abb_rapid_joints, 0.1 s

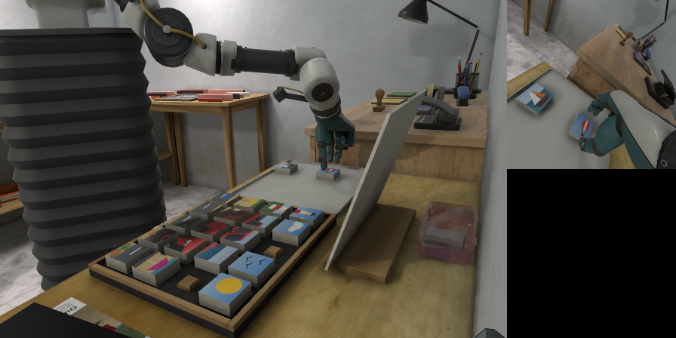R joints 29 18 52 47 -62 -61, 538 -319 47, 0 0 -100, 76 65 0, 51, tips 15 14 124, 23 80 126, 6 80 126, -10 40 66, -21 39 59. Torso joints 451. Base. Camera 120 -1061 292, 28 91 -29, 95 -31 -5
MoveAbsJ [29.5,17.6,52.0,47.3,-61.8,-61.4], vmax, fine, tool0;
g_MoveTo 51.1;
Set_thumb [15.1,13.9,124.4];
Set_index [23.4,80.0,125.6];
Set_middle [6.2,80.0,125.7];
Set_ring [-9.7,40.0,65.5];
Set_little [-21.1,39.5,59.3];
Set_torso [450.5];
Set_base [0.0,0.0,0.0];

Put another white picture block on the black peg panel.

MoveAbsJ [29.6,17.6,51.1,48.0,-61.2,-62.3], vmax, fine, tool0;
g_MoveTo 51.6;
Set_thumb [14.8,13.1,124.1];
Set_index [23.3,79.6,125.5];
Set_middle [6.1,80.2,125.7];
Set_ring [-9.7,40.0,65.7];
Set_little [-20.8,39.5,59.4];
Set_base [-0.1,-0.1,0.0];
